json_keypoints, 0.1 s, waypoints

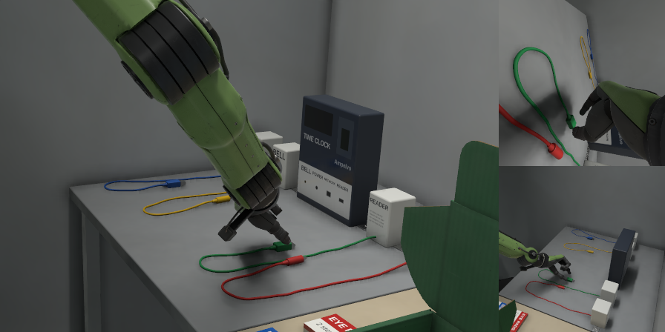R 330 -484 34, 52 -45 -73, 69 72 5, 15, tips 15 26 124, 15 68 125, 6 43 75, -10 40 66. Base. Camera -751 -728 484, 92 25 -29, 28 -96 4
{"arm": {"points": [267.8, -430.2, 121.4, 318.1, -496.8, 33.4, 342.4, -471.4, 35.1], "thumb": [14.8, 25.5, 124.4], "index": [15.2, 68.0, 125.3], "middle": [6.2, 43.3, 74.6], "ring": [-9.9, 40.3, 66.4]}, "base": [0.0, 0.0, 0.000]}

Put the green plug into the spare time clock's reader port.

{"arm": {"points": [265.3, -427.5, 96.9, 320.2, -496.9, 14.1, 343.2, -472.7, 15.8], "thumb": [14.9, 28.0, 124.4], "index": [15.1, 66.2, 125.3], "middle": [6.1, 43.3, 74.7], "ring": [-10.0, 40.3, 66.1]}}
